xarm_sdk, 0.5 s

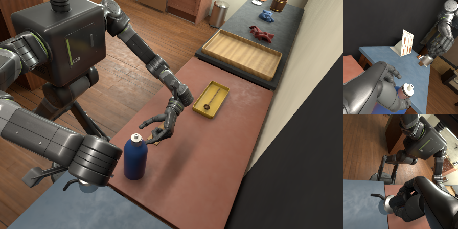R 433 -379 365, 0 0 -100, -80 60 0, 23, tips 15 27 125, 21 67 126, 4 63 125, -13 59 121, -28 60 110. L 453 -124 254, -59 -73 -34, -78 63 -1, 36, tips 15 -11 125, 15 -82 126, 6 -43 74, -10 -40 65, -22 -39 59. Base. Camera 692 -581 918, -22 65 -72, 87 47 15
right.set_servo_cartesian([432.8, -379.3, 364.5, 179.9, 0.2, -126.8])
right.set_gripper_position(202)
right.move_thumb(15.1, 27.3, 124.5)
right.move_index(21.0, 67.0, 125.7)
right.move_middle(3.7, 63.3, 125.2)
right.move_ring(-12.8, 58.6, 121.2)
right.move_little(-28.0, 60.0, 109.6)
left.set_servo_cartesian([452.9, -124.1, 254.1, -179.0, -69.9, -129.9])
left.set_gripper_position(323)
left.move_thumb(14.9, -11.5, 124.6)
left.move_index(15.2, -82.4, 125.7)
left.move_middle(6.3, -43.5, 73.7)
left.move_ring(-9.7, -40.3, 64.7)
left.move_little(-21.6, -39.3, 59.3)
base.move(0.0, 0.0, 0.0)

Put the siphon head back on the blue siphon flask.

right.set_servo_cartesian([433.0, -378.9, 365.4, 179.9, 0.2, -126.8])
right.set_gripper_position(74)
right.move_thumb(16.5, 39.4, 121.5)
right.move_index(20.3, 57.6, 123.3)
right.move_middle(4.1, 61.0, 124.7)
right.move_ring(-12.8, 58.5, 121.3)
left.set_servo_cartesian([486.3, -83.5, 174.6, -179.6, -80.4, -129.8])
left.set_gripper_position(632)
left.move_thumb(14.8, 11.9, 122.7)
left.move_index(15.1, -105.4, 123.9)
left.move_middle(6.3, -43.2, 73.7)
left.move_ring(-9.8, -40.3, 66.1)
left.move_little(-21.5, -38.8, 59.3)
base.move(0.0, 0.1, 0.0)
